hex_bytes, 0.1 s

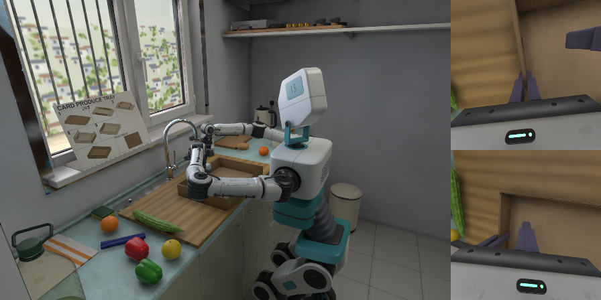R -154 656 1274, -20 95 -23, 51 30 81, 0. L -139 709 1158, 0 100 0, 53 0 85, 9. Base. Camera 761, -1 37 93, 100 3 0

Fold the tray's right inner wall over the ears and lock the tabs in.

8496F082389780C7F1FFF800800800800800800F16800800800
